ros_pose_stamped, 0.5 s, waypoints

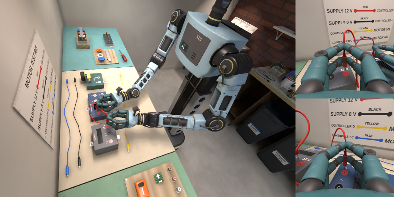R 615 58 110, 95 30 7, 30 -95 5, 0, tips 18 -2 132, 19 8 132, -19 11 130, -19 -10 130. L 578 173 140, 98 -21 7, -20 -98 -6, 0, tips 18 4 132, 19 -7 133, -19 -11 131, -19 10 131. Base. Camera 624 528 703, -36 -57 -74, -92 35 18
right_pose: {position: {x: 0.6146, y: 0.0582, z: 0.1098}, orientation: {x: -0.671, y: -0.121, z: -0.726, w: 0.092}}
right_gripper: {position: 0.0000}
right_thumb: {thumb_x: 0.0185, thumb_y: -0.0023, thumb_z: 0.1317}
right_index: {index_x: 0.0186, index_y: 0.0082, index_z: 0.1323}
right_middle: {middle_x: -0.0186, middle_y: 0.0112, middle_z: 0.1301}
right_ring: {ring_x: -0.0186, ring_y: -0.0097, ring_z: 0.1301}
left_pose: {position: {x: 0.5775, y: 0.1734, z: 0.1399}, orientation: {x: 0.674, y: -0.091, z: 0.731, w: 0.055}}
left_gripper: {position: 0.0000}
left_thumb: {thumb_x: 0.0185, thumb_y: 0.0035, thumb_z: 0.1321}
left_index: {index_x: 0.0186, index_y: -0.0071, index_z: 0.1329}
left_middle: {middle_x: -0.0186, middle_y: -0.0107, middle_z: 0.1314}
left_ring: {ring_x: -0.0186, ring_y: 0.0101, ring_z: 0.1308}
base: {forward: 0.0000, left: 0.0000, turn_left: 0.000}

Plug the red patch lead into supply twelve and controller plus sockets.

right_pose: {position: {x: 0.6162, y: 0.0579, z: 0.0916}, orientation: {x: -0.671, y: -0.121, z: -0.726, w: 0.092}}
right_thumb: {thumb_x: 0.0186, thumb_y: 0.0121, thumb_z: 0.1238}
right_index: {index_x: 0.0186, index_y: -0.0138, index_z: 0.1205}
right_middle: {middle_x: -0.0186, middle_y: -0.0059, middle_z: 0.1224}
right_ring: {ring_x: -0.0186, ring_y: 0.0076, ring_z: 0.1217}
left_pose: {position: {x: 0.5797, y: 0.1735, z: 0.1206}, orientation: {x: 0.679, y: -0.090, z: 0.727, w: 0.056}}
left_thumb: {thumb_x: 0.0185, thumb_y: -0.0115, thumb_z: 0.1240}
left_index: {index_x: 0.0186, index_y: 0.0172, index_z: 0.1194}
left_middle: {middle_x: -0.0186, middle_y: 0.0101, middle_z: 0.1214}
left_ring: {ring_x: -0.0186, ring_y: -0.0097, ring_z: 0.1211}
base: {forward: 0.0000, left: 0.0001, turn_left: 0.000}
